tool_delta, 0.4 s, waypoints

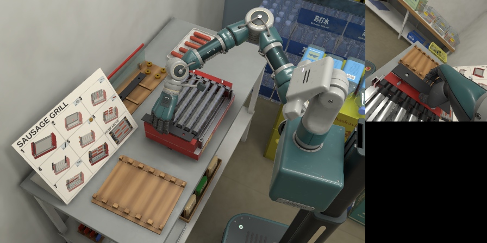R -44 1045 784, -1 100 -1, -42 -2 -91, 29, tips 15 26 124, 21 70 125, 4 69 125, -12 68 122, -28 67 109. Base. Camera 1196, 1 79 61, 100 -1 0

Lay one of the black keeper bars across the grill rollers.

R503486516500500498485t500517496i499491498m500496499r500497499l500500500 B500500500
